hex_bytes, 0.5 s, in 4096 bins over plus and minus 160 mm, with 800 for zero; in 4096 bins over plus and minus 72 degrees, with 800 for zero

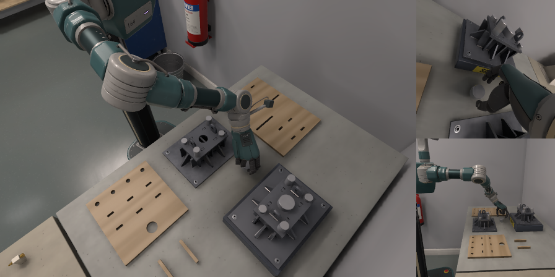R 120 735 375, 1 100 -1, 30 -1 -95, 54, tips 15 12 125, 24 81 126, 7 81 125, -10 40 66, -21 39 60. Base. Camera 1641, -2 84 53, 100 2 0

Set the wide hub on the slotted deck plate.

80A80F8217FD8027EE6EF800800800800800800800800800800800800800800800800800800
